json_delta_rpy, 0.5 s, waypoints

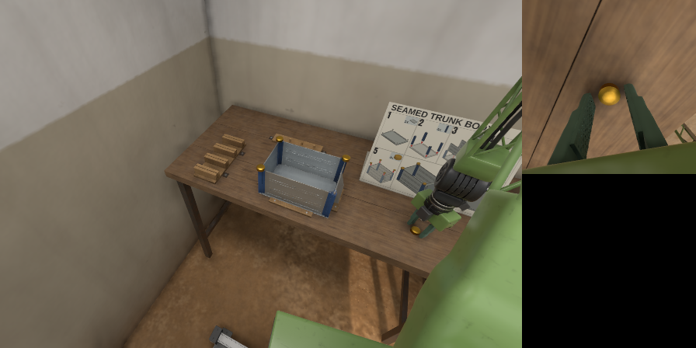R 548 -156 11, -1 0 -100, -81 -59 0, 40. Camera 17 217 706, 66 19 -73, 28 -96 0

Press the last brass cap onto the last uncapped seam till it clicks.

{"arm": {"position": {"x": -0.4, "y": 0.4, "z": -9.4}, "rotation": {"roll": 0.0, "pitch": -0.1, "yaw": 0.0}}}
